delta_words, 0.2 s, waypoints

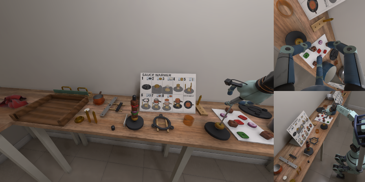R 481 253 381, 19 77 61, 86 -43 29, 50, tips 0 -34 146, 29 17 146, -28 16 146. Base. Camera 478, 0 47 88, 100 0 0

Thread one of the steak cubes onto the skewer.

R right 28 up 19 away 17 tipaway 0 close 4t500501500i499499500m501500500 B500500500
